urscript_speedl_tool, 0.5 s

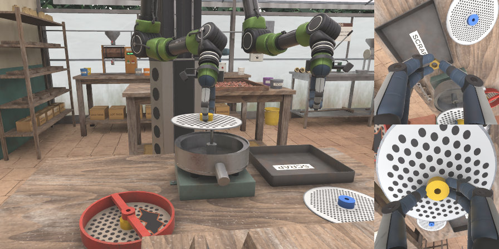R 58 185 812, -2 100 0, 18 0 98, 29, tips 0 -23 144, 12 24 146, -12 23 146. L 396 157 833, 0 100 1, -35 0 -94, 7, tips 0 12 145, 12 -13 146, -12 -12 146. Base. Camera 1189, 0 26 97, 100 0 0

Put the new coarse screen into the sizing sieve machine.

speedl(in_tool([-0.016, 0.003, 0.010, 0.00, 0.00, -0.06]), a=5) # right
rq_move(225) # right
set_thumb([0.000, 0.000, 0.000]) # right
set_index([0.000, 0.000, 0.000]) # right
set_middle([0.000, 0.000, 0.000]) # right
speedl(in_tool([0.000, -0.001, 0.000, 0.00, 0.00, 0.00]), a=5) # left
rq_move(255) # left
set_thumb([0.000, 0.000, 0.000]) # left
set_index([0.000, 0.000, 0.000]) # left
set_middle([0.000, 0.000, 0.000]) # left
set_base([0.000, 0.000, 0.000])
